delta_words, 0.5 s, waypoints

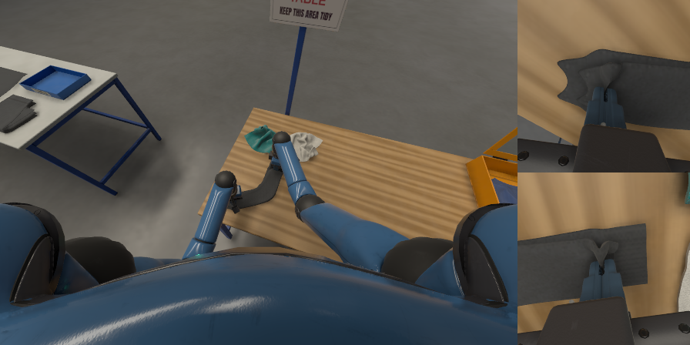R 96 793 487, 0 100 0, 32 1 95, 4. L -122 793 294, 0 100 0, 98 0 19, 2. Base. Head 0 60. Camera 817, 0 87 50, 100 0 0

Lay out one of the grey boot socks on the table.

R left 1 down 4 away 2 tipaway 0 open 2 L left 1 down 4 away 1 tipaway 0 close 2 B500500500 E500499
